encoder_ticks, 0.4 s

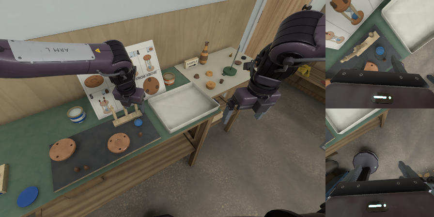R joints -17 130 17 123 -64 29 142, 398 -323 234, 0 0 -100, 0 -100 0, 110. L joints 112 12 -125 82 -56 18 138, 577 43 147, 16 -7 -98, -41 -91 0, 68. Torso joints 787. Base. Camera 133 -14 635, 65 -10 -75, -15 -99 0
1858,3524,2241,3446,1320,2375,3658,110,3326,2184,631,2986,1415,2250,3622,68,787,0,0,2048

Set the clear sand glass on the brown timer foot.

1858,3524,2241,3446,1320,2375,3658,110,3321,2184,630,2986,1417,2246,3622,68,787,0,0,2048
